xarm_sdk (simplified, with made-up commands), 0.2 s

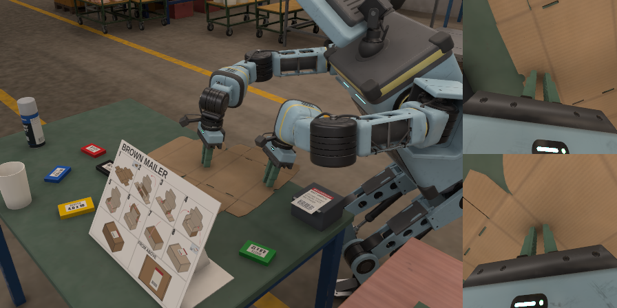R 631 -40 16, 16 3 -99, 21 -98 0, 14. L 456 98 17, 29 6 -96, 20 -98 0, 15. Base. Camera 712 1143 727, -12 -86 -50, -99 14 0
right.set_servo_cartesian([630.8, -39.6, 15.7, 179.9, -9.4, 12.3])
right.set_gripper_position(110)
left.set_servo_cartesian([456.4, 97.9, 16.6, 180.0, -17.2, 11.7])
left.set_gripper_position(114)
base.move(0.0, 0.0, 0.0)

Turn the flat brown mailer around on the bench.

right.set_servo_cartesian([633.8, -37.3, 9.1, 180.1, -10.0, 12.2])
right.set_gripper_position(119)
left.set_servo_cartesian([451.3, 97.3, 8.6, 180.0, -15.8, 11.4])
left.set_gripper_position(116)
base.move(0.0, -0.1, 0.0)
